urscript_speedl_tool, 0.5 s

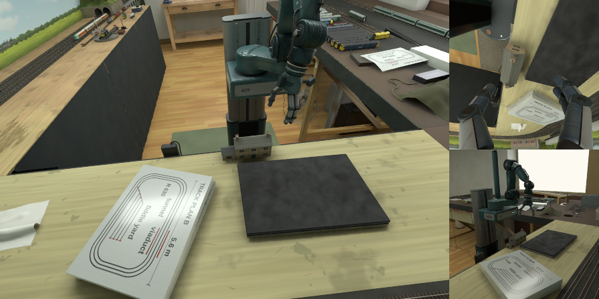R 149 404 591, -25 97 -7, 40 4 -91, 89, tips 0 -52 123, 10 52 124, -10 52 124. Camera 609, -5 69 72, 100 7 0

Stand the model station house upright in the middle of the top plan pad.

speedl(in_tool([-0.027, -0.070, 0.111, 0.08, -0.09, 0.53]), a=5)
rq_move(39)
set_thumb([0.000, 0.000, 0.000])
set_index([0.000, 0.000, 0.000])
set_middle([0.000, 0.000, 0.000])
